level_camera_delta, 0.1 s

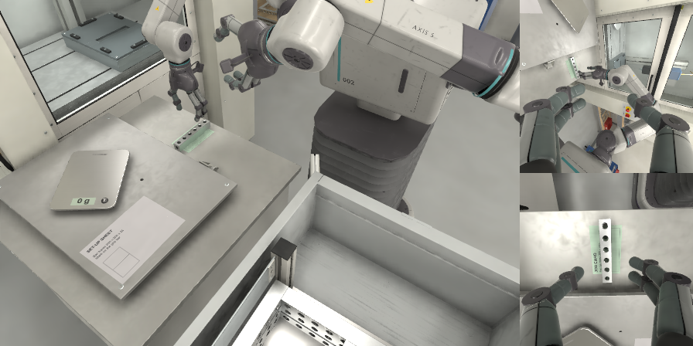R -219 704 923, 1 100 0, 83 -1 -55, 64, tips 0 -41 145, 12 40 146, -12 40 147. L -61 363 640, -55 51 67, -32 -86 39, 59, tips 0 39 145, 12 -38 146, -12 -37 146. Camera 1529, 0 73 68, 100 0 0

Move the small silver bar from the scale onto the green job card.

R500473500500500500501t500500500i500500500m500500500 L500500500500500500501t500500500i500500500m500500500
